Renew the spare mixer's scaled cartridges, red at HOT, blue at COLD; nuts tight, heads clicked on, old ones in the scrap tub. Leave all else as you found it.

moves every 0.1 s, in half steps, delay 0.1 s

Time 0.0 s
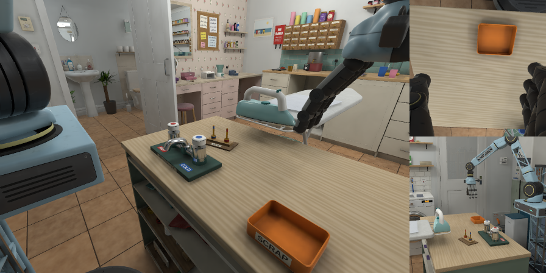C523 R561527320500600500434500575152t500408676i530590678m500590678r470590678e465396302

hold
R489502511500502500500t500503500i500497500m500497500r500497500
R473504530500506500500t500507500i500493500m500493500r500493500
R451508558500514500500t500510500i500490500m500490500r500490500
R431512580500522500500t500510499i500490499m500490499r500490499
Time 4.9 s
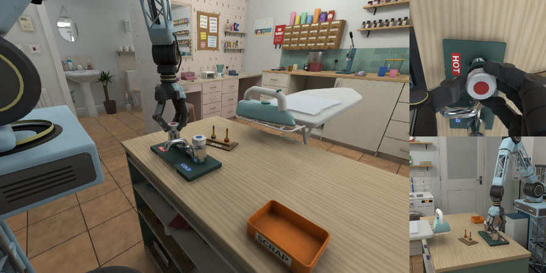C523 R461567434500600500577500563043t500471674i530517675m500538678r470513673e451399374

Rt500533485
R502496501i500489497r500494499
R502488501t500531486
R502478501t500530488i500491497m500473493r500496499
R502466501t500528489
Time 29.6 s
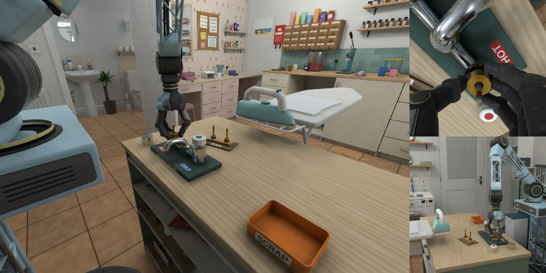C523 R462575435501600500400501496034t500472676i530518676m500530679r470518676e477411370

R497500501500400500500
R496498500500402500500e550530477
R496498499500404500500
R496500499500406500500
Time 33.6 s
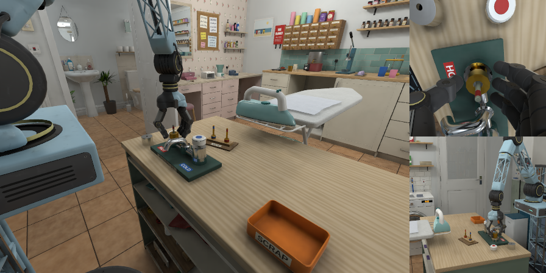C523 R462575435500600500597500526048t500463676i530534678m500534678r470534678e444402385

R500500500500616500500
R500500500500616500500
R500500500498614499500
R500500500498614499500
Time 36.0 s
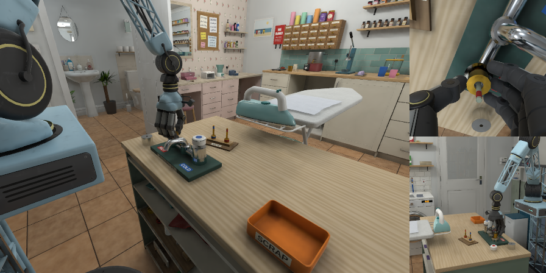C523 R462575436500600500468500405033t500473675i530518675m500530678r470517675e416406399

R498498495500392500500t500531487m500478494
R499498493500388500500t500526489i500498500r500498500
R501498492500388500500t500521491i500502501m500481495r500503501
R503498493502390501500t500517494i500505502m500484496r500506502
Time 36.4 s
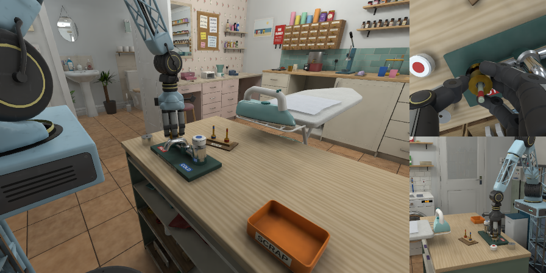C523 R461575436501600499546499411033t500475675i530511673m500532679r470510673e425404395

R504498491502390501500t500513495i500506502m500485496r500506502
R505498493501390503500t500512496i500506502m500486497r500505502
R504498495499390502500t500512496m500486496r500504501
R506498496500390500500t500514496m500485497r500502501
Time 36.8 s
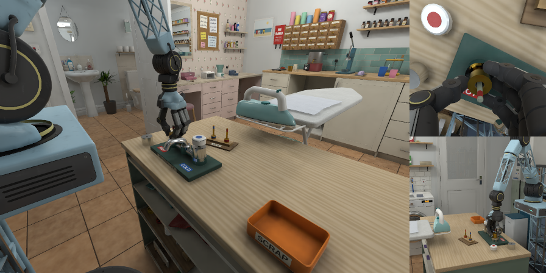C523 R461575435500600500592500462034t500473676i530517676m500531678r470516675e432403391

R505498498502390501500t500515495i500499500
R505498498502390501500t500517495r500499500
R504500500500390500500t500516494i500499500m500485496
R504500500500390500500t500516495m500486496e555504477
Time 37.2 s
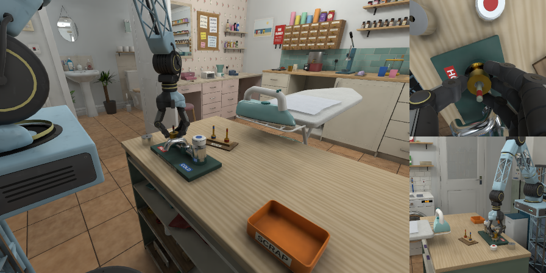C523 R461575435500600500592500540034t500473676i530517676m500530679r470517676e441402387

R504500501499390502500t500514495i500501500r500501500
R504498501499390502500m500486496
R503500503500388500500t500513496i500502500
R503500503500388500500
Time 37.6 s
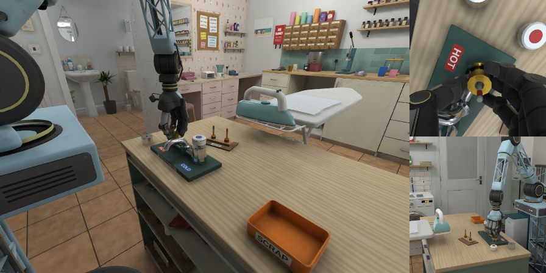C523 R462575434500600500535500594034t500473676i530518676m500530679r470518676e451403382

R501498503500390500500
R501498503499390502500t500515495i500499500r500499500
R501500503499390502500
R499500502500390500500
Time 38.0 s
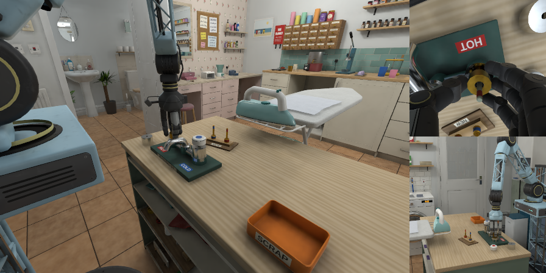C523 R462575434500600499456501590034t500473676i530519676m500530679r470518676e461405377

R497498503502392501500
R497500503500394500500
R497500501500394500500t500513495i500501500r500501500e559524476
R496498500500394500500
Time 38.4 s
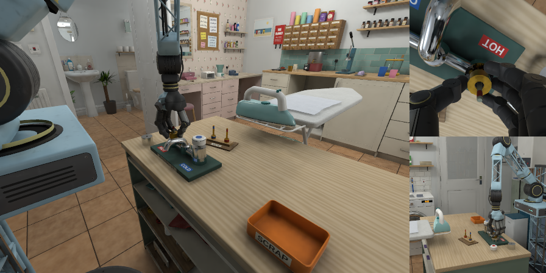C523 R462575435501600500403501523034t500473676i530518676m500530678r470517676e474409371

R497500501499396502500
R496500500500398500500t500515495i500499500m500485496r500499500
R496500500500400500500t500516495
R496500499500402500500t500517494i500498499m500484495r500498499
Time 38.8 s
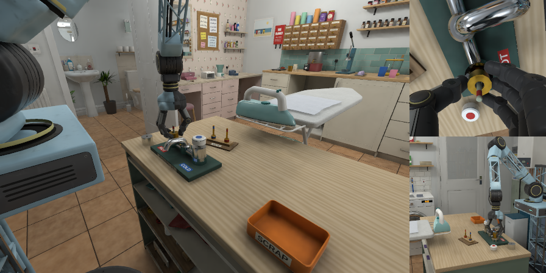C523 R462574435500600500409500459034t500473675i530518676m500530679r470517676e482414367

R496500499500404500500
R497498497500404500500t500516495i500499500m500484496
R497498497499406502500e548536476
R499498497499420502500e548540476
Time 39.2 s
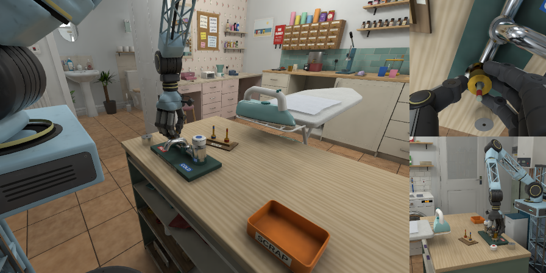C523 R462574436501600500457500410034t500474675i530517675m500531679r470516675e491420363

R499498497500436500500e544538477
R500492496500462500500t500514495i500501500r500501500
R500488496t500513496m500484495r500501501
R499490497t500511497r500502501
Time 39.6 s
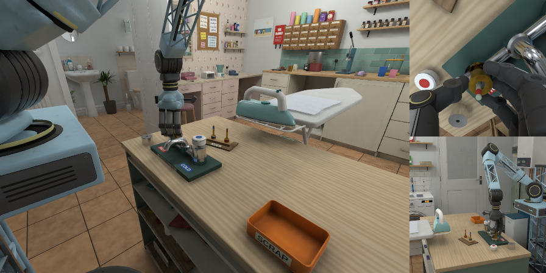C523 R462573435500600500495500400034t500475675i530517676m500532679r470516675e500426358

R498496499t500510497i500502501
hold
Rt500510497m500485496
Rr500501500
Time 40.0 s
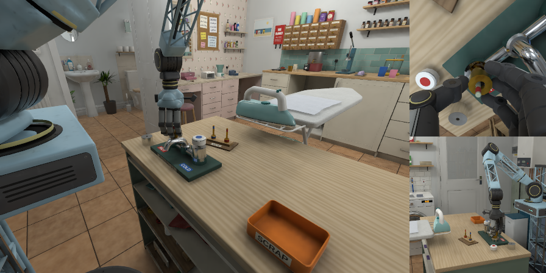C523 R462572435500600500494500400034t500474676i530519676m500531679r470518676e499426357

R500488500t500509497
R500464500
R500440500
R502422501500502500500e481464456
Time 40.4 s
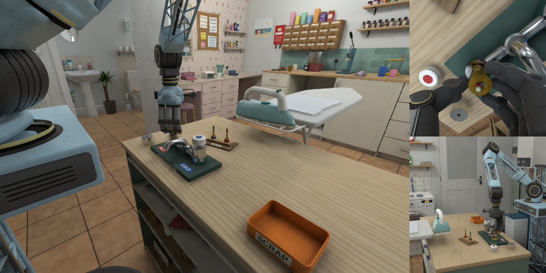C523 R462568435500600500494500400034t500474676i530519676m500531679r470518676e498424356

R505426509500514500500e480468464
R514450523500538500500
R523478539500566500500
R532498549500588500500
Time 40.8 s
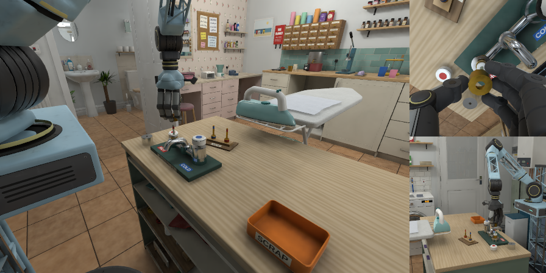C523 R464555438500600500475500403034t500474676i530519676m500531679r470518676e494417349

R533510552500600500500
R531516547500602500500
R526518543500600500500
R522522537500598500500e476500549
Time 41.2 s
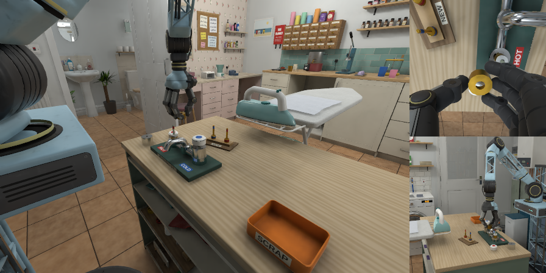C523 R471557449500600500417500444034t500474676i530519676m500531679r470518676e487414359

R522526532500598500500e477502547
R519532529501598498500e474502548
R516534524501596498500e472504549
R513538522501596498500
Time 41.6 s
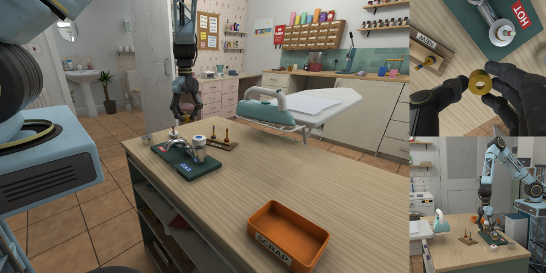C523 R475563455500600500401500512034t500474676i530519676m500531679r470518676e482415370

R515540521500596500500t500510497i500499500m500483495r500499500
R513544520500596500500
R513548520501596498500
R512552520501594498500
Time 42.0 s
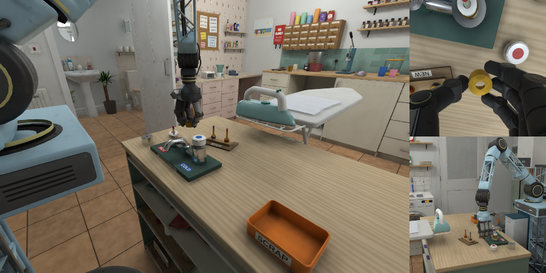C523 R478574460500600499440500580034t500474676i530518676m500531679r470518676e475418384

R510556519501582498500
R510560513502566501500
R504550506502538501500
R502532501t500509498i500501500m500484495
